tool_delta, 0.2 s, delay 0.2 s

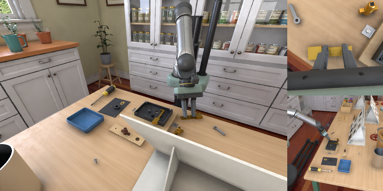R 196 376 453, 6 87 -49, -99 0 -11, 27. Base. Camera 397, -1 52 85, 100 1 0

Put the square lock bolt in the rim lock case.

R500500500499501500473 B500500500
